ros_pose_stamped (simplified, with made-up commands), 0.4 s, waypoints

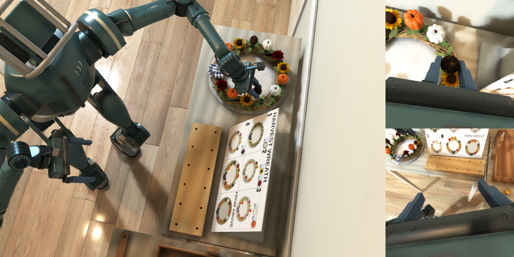R 356 -121 1126, 47 60 -65, 80 -59 3, 110. L 531 513 906, 50 28 -82, 50 -87 0, 33. Base. Camera 854 -151 2336, -26 25 -93, 73 69 -2
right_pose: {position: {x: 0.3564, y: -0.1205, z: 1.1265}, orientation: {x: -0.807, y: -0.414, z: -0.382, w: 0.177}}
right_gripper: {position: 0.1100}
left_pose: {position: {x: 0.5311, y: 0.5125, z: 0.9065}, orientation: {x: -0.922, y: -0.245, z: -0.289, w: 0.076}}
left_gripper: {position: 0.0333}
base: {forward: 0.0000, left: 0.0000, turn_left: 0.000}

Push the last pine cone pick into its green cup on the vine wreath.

right_pose: {position: {x: 0.3567, y: -0.1205, z: 1.1267}, orientation: {x: -0.807, y: -0.414, z: -0.382, w: 0.177}}
left_pose: {position: {x: 0.5529, y: 0.5253, z: 0.8829}, orientation: {x: -0.923, y: -0.245, z: -0.288, w: 0.076}}
left_gripper: {position: 0.0273}
